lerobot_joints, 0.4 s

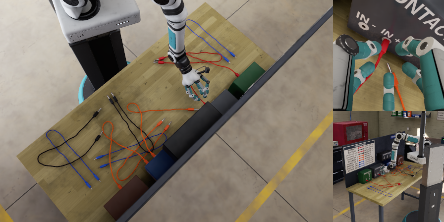R joints -54 67 107 36 -50 104, 494 409 99, 76 28 -59, 15 -96 -25, 44, tips 0 -30 146, 28 -8 146, 17 24 146, -17 24 147, -28 -10 147. Torso joints 932. Base. Camera 868 15 1351, -27 15 -95, 37 93 4
{"j1.pos": -54.2, "j2.pos": 67.4, "j3.pos": 107.5, "j4.pos": 36.3, "j5.pos": -49.5, "j6.pos": 104.5, "grip.pos": 28, "thumb_x.pos": 0.0, "thumb_y.pos": -30.1, "thumb_z.pos": 146.4, "index_x.pos": 27.5, "index_y.pos": -8.4, "index_z.pos": 146.2, "middle_x.pos": 17.4, "middle_y.pos": 24.1, "middle_z.pos": 146.5, "ring_x.pos": -17.3, "ring_y.pos": 24.5, "ring_z.pos": 147.0, "little_x.pos": -28.1, "little_y.pos": -9.9, "little_z.pos": 147.0, "t1.pos": 931.9, "forward.pos": 0.0, "left.pos": 0.0, "turn_left.pos": 0.0}

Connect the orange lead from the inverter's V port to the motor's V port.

{"j1.pos": -54.5, "j2.pos": 66.9, "j3.pos": 108.2, "j4.pos": 36.7, "j5.pos": -49.7, "j6.pos": 104.5, "grip.pos": 29, "thumb_x.pos": 0.0, "thumb_y.pos": -30.9, "thumb_z.pos": 146.5, "index_x.pos": 28.9, "index_y.pos": -8.9, "index_z.pos": 146.2, "middle_x.pos": 18.5, "middle_y.pos": 25.2, "middle_z.pos": 147.2, "ring_x.pos": -17.9, "ring_y.pos": 25.0, "ring_z.pos": 147.0, "little_x.pos": -29.0, "little_y.pos": -9.9, "little_z.pos": 147.0, "t1.pos": 931.9, "forward.pos": 0.2, "left.pos": 0.0, "turn_left.pos": 0.0}
